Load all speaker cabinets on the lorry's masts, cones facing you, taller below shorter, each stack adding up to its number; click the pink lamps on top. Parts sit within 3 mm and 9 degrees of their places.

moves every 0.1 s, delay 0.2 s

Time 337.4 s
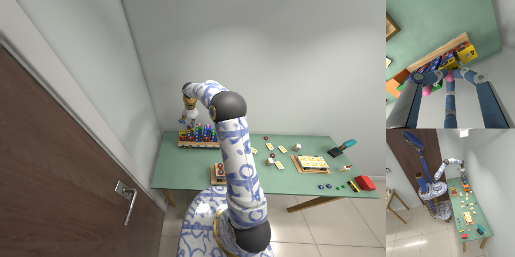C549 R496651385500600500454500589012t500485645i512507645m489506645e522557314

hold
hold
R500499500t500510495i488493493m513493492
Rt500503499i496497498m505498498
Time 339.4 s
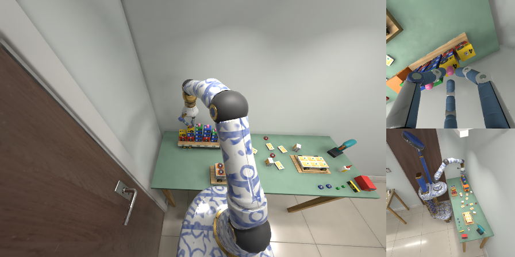C549 R496646385500600500454500589019t500482646i515509646m485509646e522556313

Rt500504500i496498500m504497500
Rt500504500i496497500m504497500
Rt500504500i496497500m504497500
Rt500504500i496497500m505498500
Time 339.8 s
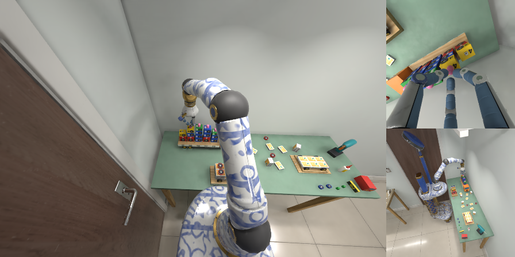C549 R496646385500600500454500589009t500487646i511507647m489506647e522556313

Rt500504500i496497500m505498500
Rt500504500i495498500m504498500
Rt500505500
Rt500502499i496498498m505497498
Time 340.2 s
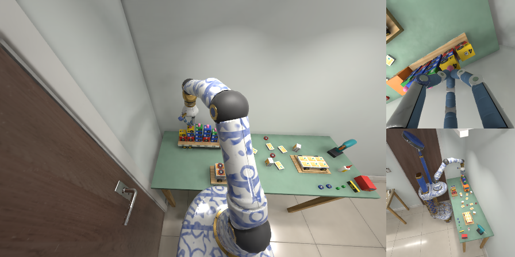C549 R496646385500600500454500589001t500491647i508504647m493504647e522556313

Rt500505498i493496496m508495496
hold
Rm507496496
hold
R501502500
R501504500
R500505500
